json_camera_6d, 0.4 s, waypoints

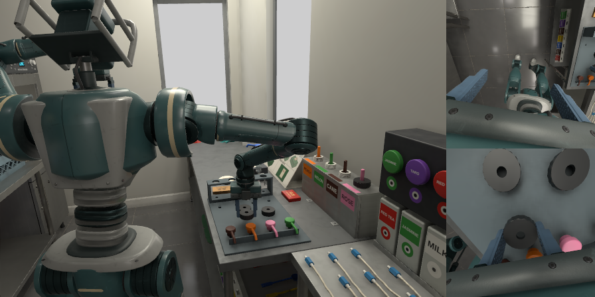R 88 245 1093, 5 96 28, 100 -4 -6, 51. L -452 -167 1036, 5 96 28, 100 -3 -9, 110. Base. Camera 595, -5 -96 -28
{"right": {"position": [0.088, 0.245, 1.093], "rotation": [0.048, -0.281, 0.958, 0.997, -0.039, -0.061], "gripper": 0.051}, "left": {"position": [-0.452, -0.167, 1.036], "rotation": [0.078, -0.282, 0.956, 0.996, -0.025, -0.088], "gripper": 0.110}, "base": [0.000, 0.000, 0.000]}

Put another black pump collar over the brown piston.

{"right": {"position": [0.200, 0.157, 1.043], "rotation": [-0.298, -0.250, 0.921, 0.953, -0.127, 0.274], "gripper": 0.049}, "left": {"position": [-0.452, -0.167, 1.036], "rotation": [0.078, -0.282, 0.956, 0.996, -0.025, -0.088], "gripper": 0.110}, "base": [0.000, 0.000, 0.000]}
